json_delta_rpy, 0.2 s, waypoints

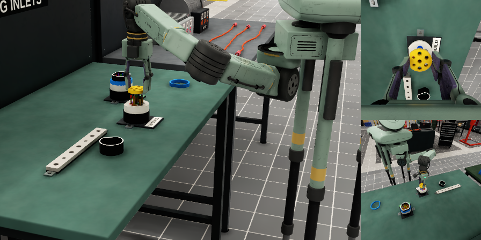R 659 -38 972, 0 -1 -100, -96 29 0, 50. Base. Camera 546 1578 1460, -1 -94 -35, -100 1 2

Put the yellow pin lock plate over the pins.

{"arm": {"position": {"x": 1.2, "y": 2.0, "z": -4.3}, "rotation": {"roll": 0.4, "pitch": -0.1, "yaw": -0.6}, "grip": 0.34}}
